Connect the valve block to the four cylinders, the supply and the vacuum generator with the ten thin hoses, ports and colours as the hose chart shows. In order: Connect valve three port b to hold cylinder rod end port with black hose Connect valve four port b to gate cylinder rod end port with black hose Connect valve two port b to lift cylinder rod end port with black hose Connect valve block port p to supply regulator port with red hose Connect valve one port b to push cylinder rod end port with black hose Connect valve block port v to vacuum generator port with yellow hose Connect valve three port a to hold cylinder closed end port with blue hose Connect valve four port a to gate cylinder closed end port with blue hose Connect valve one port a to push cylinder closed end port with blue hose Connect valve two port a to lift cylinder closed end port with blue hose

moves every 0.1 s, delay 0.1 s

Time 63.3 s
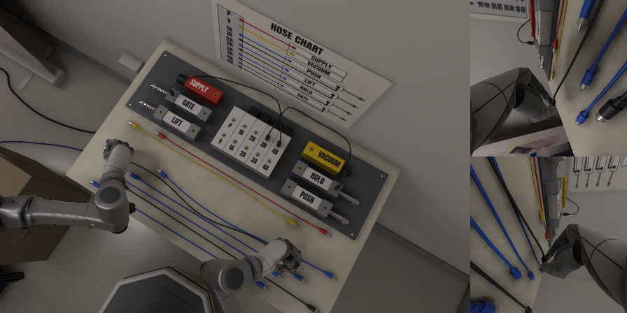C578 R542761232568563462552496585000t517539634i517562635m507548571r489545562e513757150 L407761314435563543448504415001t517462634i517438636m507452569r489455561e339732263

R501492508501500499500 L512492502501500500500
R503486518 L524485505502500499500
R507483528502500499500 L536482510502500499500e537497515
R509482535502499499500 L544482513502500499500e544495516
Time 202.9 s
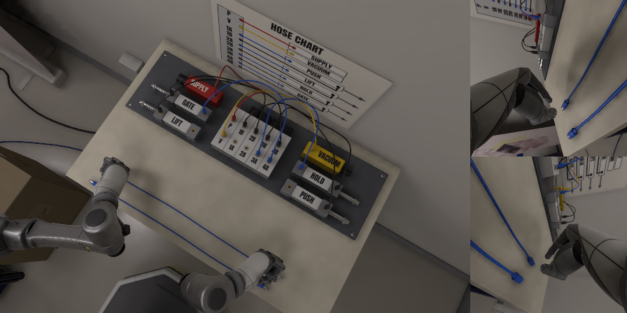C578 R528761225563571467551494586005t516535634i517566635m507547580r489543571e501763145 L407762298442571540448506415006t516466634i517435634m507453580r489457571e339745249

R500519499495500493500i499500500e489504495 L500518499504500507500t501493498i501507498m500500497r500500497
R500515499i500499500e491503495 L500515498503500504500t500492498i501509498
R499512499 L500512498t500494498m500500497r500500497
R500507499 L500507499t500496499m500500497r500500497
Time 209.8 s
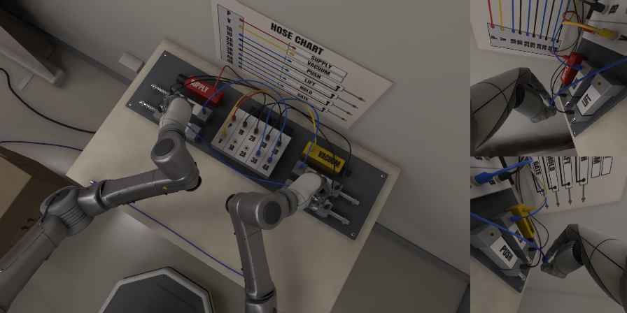C578 R559734274560575473552489585001t516538635i518561635m507548568r489546561e516738188 L454733336448575540449511414001t516463634i518439635m507451568r489454561e393733265

R517450493502502509500t502520493i503482492 L501451503494498494500t503482494i503518493
R517451494504502511500t502520493 L502452504493498492500t503482494e518470515
R516461502505503512500t502520493i503482493 L505461508492496490500t503482494
R515474511505504513500t502520493 L509474513491493489500t503486495i501515494
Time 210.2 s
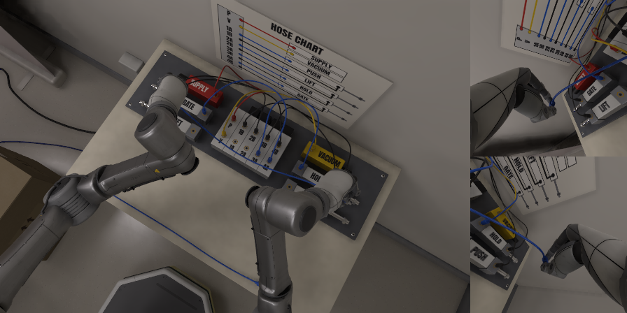C578 R566713272548584476555493583001t516538635i517561635m507548568r489546561e522727195 L456713338456584531453508412001t516462634i519439635m507451568r489454561e400723271

R515483518505505513500t502520493 L515484518492490488500t503490497i500510496
R516487522505505512500t502519493 L518487520494488488500t503488496i500512495
R516490524505505511500t502519493 L519489520495487489500t503486496i501514495
R516491524506505510500t502519493 L518491520496486490500t503484495i502516494
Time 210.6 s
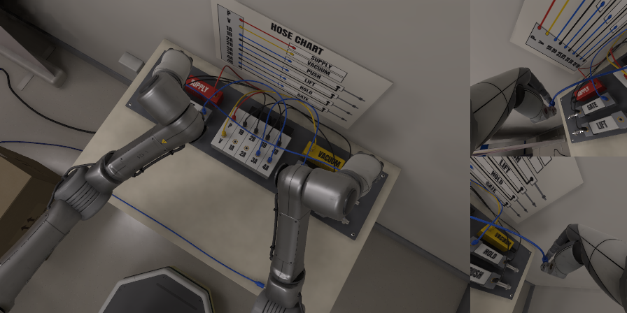C578 R573706282526594479563500578001t516538634i517561635m507548568r489546561e523709207 L465706347470595511471502404001t516463634i517439635m507451568r489454561e414707274

R516492523506505509500t502519493 L519492519498486489500t504482494i503518493
R516493522506505509500t502519493 L518493518499486489500
R515495520507506509500t502519493 L518495516499486489500
R515496518507506508500t502519493 L518495515500485489500
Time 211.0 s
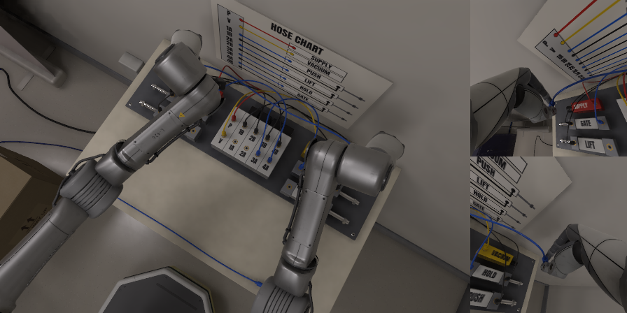C578 R580704293509599486569504572000t516538634i517561635m507548568r489546561e523694213 L474704355484599501493500400001t516462634i517439635m507451568r489454561e423693273

R513496516508506508500t502519493 L517496512501485489500
R510497512509506508500t502518494 L515497508502486488500
R507499509509506507500t502518494 L514499504502486488500
R503501507510507507500t502518494 L514501500503486487500
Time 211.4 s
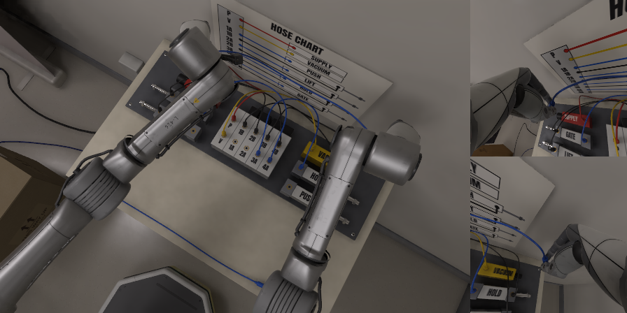C578 R584703300495600497574506566001t516538634i517561635m507548568r489546561e524683215 L482703359501600499515499401001t516462634i517439635m507451568r489454561e430682271

R498503507511507507500t502519494 L516503496504487487500
R494506508511507507500t502515495i503484494 L517506493504487488500
R490509509510507507500t501509497i502490496r500501499 L519508491505487488500i503517493
R486511511510507507500t501508498i502491497e497515498 L520511489505487488500t503483494
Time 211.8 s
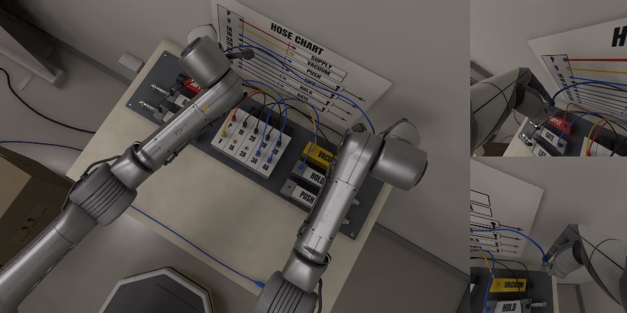C578 R583705304485598512580505560001t516538635i517561635m507548568r489546561e524685215 L490705358517598506533500405001t516462634i517439635m507451568r489454561e432684269

R484512512511507506500t501509498i501491497 L521513488505487488500
R482515512511507506500t501511497i501490497 L523515487506487489500t503487496i502513495
R480517512512507506500t501510497i501491497 L523517487507487489500t503487496
R480519512512506506500t501509497r500499501 L522520486507487489500t503488497i502512496
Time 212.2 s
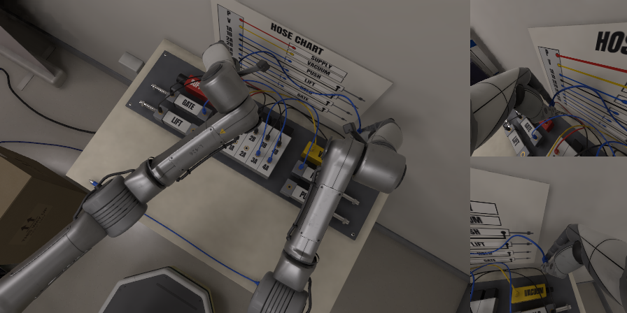C578 R575712312477592532586504550001t516537635i517562635m507548568r489547560e519699214 L503712353533592521553500415001t516463634i517439635m507451568r489454561e437692262

R479524510512505506500 L520524484508488489500t503489497e509512487
R478529507512503505500t501509498 L518527483508488489500t503492498i501508497e503515490
R476530494511500504500t501511497i502490496e490545481 L508529478507489491500t503492498e494527492
R472528478509498503500t501513496i502488495e500554466 L497527470506492493500t503492498e484540496
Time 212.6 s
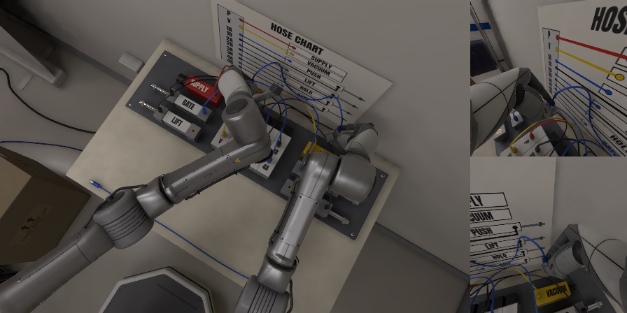C578 R566724315472583549588502547001t516537635i517561635m507548568r489546561e513717209 L511724346541583538568500427002t516463634i517439635m507451568r489454561e438703257

R470525467507496503500t501515495i502486495e507553455 L490524464505494495500t503491497i502510496e479543495
R469524463505495502500t502517494i503484494e512545451 L486522463504496496500t503489497i502512496
R470524462504495502500t502518494i503482493e510538451 L485522465503497497500t503487496i502514495
R472525463504495502500t502519493i503481492e508533452 L485523468502497498500t503485495i502515494
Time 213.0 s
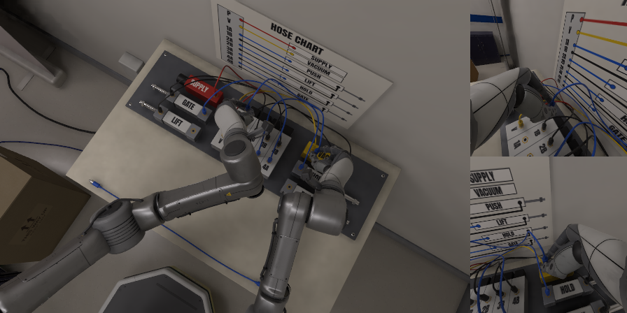C578 R552735300468578554586500551001t516538634i518561635m507548568r489546561e516739187 L507734331543577547573501432002t516463634i517439635m507451568r489454561e428722253

R474527465503495502500t502519493e500530457 L485525471501497498500t504483494i503517493e482526492
R477529468501496501500t502519494 L486527473501498499500t504482494i503518493e481523494
R482527476500497501500t502518494 L487526481
R489523484t502518494 L490523488
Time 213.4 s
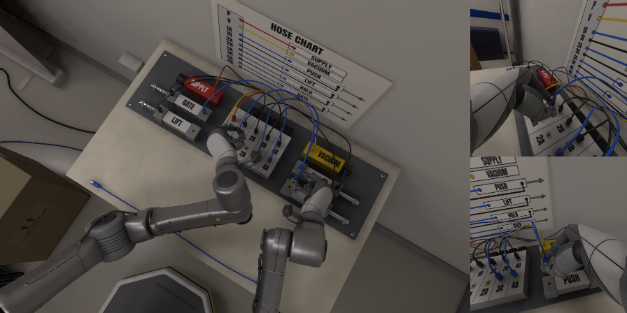C578 R543747287464575555584499555001t516538635i517561635m507548568r489546561e512751171 L501745320543575550575501434001t516462634i517439635m507451568r489454561e420734248

R495515491t501515495i503485494r500500499 L495514494t504483494i503517493
R498506497t501509497i502490497 L498505498t503488497i502512496
Rt501508498i502491497 Lt503492498i501508497
Rt501509498i501491497 Lt503492498
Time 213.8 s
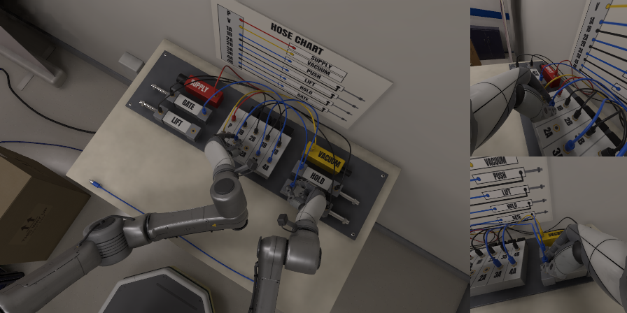C578 R542751284464575555583500556001t516537635i518561635m507548568r489546560e511753168 L500750318543575550575501434002t516463634i517439635m507451568r489454561e419736247

Rt501509498 Lt503492498
Rt501510497 Lt503492498
R498498499 Lt503492498
R497498500 L497498500t503492497
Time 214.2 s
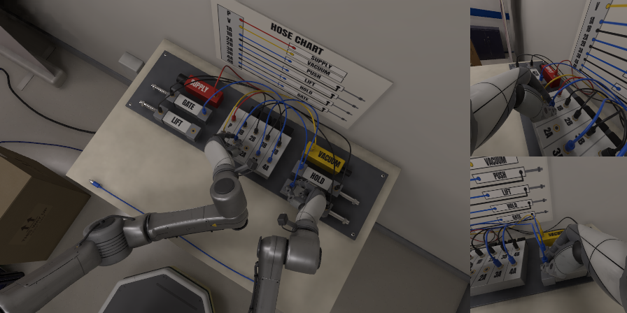C578 R542751284464575555583500556001t516537635i517561635m507548568r489546560e511753168 L500749318543575550575500434002t516463634i517439635m507451568r489454561e419736247

Lt503492497
L497499500t503492498
Lt503492498
Lt503491498
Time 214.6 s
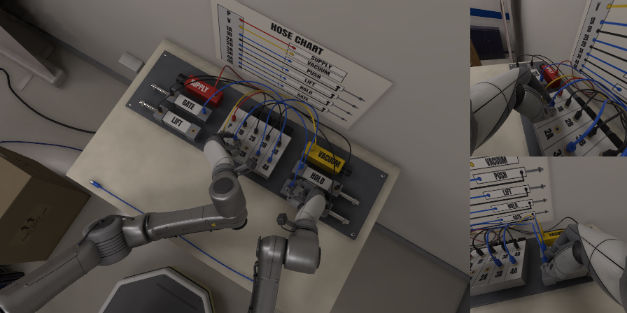C578 R541751285464575555583500556001t516537635i517561635m507548568r489546560e511753168 L500749319543575550575500434002t516463634i517439635m507451568r489454561e418736247

Lt503491498
Lt503491498
Lt503491498
Lt503491498
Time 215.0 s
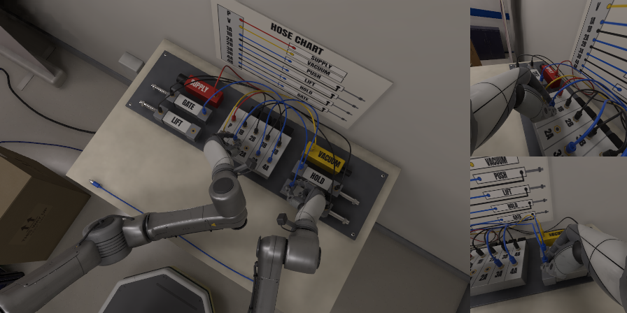C578 R541751285464575555583500556001t516537635i517561635m507548568r489546560e511753168 L500749319543575550575500434002t516463634i517439635m507451568r489454561e418736247

R499500499t501513496i502487495r500500501 L499500499t503488496i502512496m500500501
R499503499t502517494i503483493 L499503499t504484495i503516494
R499505499t501518494 L498505499501500499500
R498505499t501518494 L498504499i503517493m500500499
R498504499t501517494 L499503500t504484494
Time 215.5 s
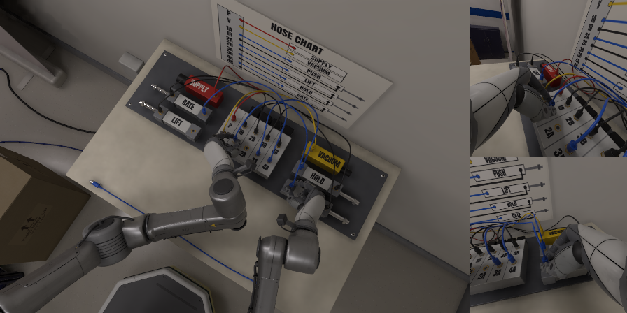C578 R541753284463575555583500556001t516538635i517561635m507548568r489546561e510753167 L500751319544575550575500434001t516462634i518439635m507451569r489454561e418737247

R499503500t501517494 L499504500
R499503500t501517494 L499504499
R499504500t501517494 L498505499
R499504500t501519494i503482493 L498505500t504480493i503520491
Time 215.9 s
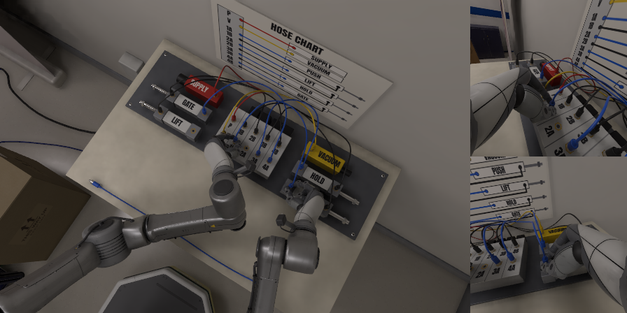C578 R541754284464575555583500556001t516538634i517561635m507548568r489546561e509754167 L500753318544574551575500434001t516463634i518439635m507451568r489454561e418738246

Rt502523492i504478491 Lt505476492i504523490
Rt503526490i505475489 Lt505473490i505526488
R500503500500500500500t503529488i506472486 Lt506470487i506529485
Rt503533485i506469483 Lt506467485i507532483
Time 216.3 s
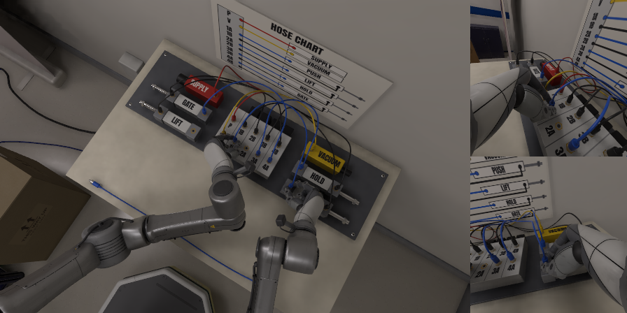C578 R541755284464575555583499556000t516538634i517561635m507548568r489546561e509754167 L500753318544574551575500434000t517462634i517439635m507451568r489454561e418738246

R499502500t504536483i507466481 Lt506466484i507534481
R499502500t504536483 Lt506466484
R499504500t504536483 L499505501t506466484
R499507500t504536483 L499508500
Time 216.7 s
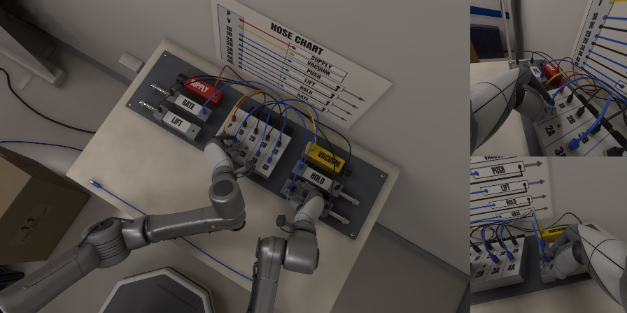C578 R541755284463575555583499556000t516538634i518560635m507548568r489546561e509754167 L500753318544574551575500434000t517461634i518439635m507451568r489454561e418738246

R499510500t504536483 L499511500
R499512501t504535483 L499513501
R500512501t504535483
R500508500t504535483 L499509501t504466484i506533482
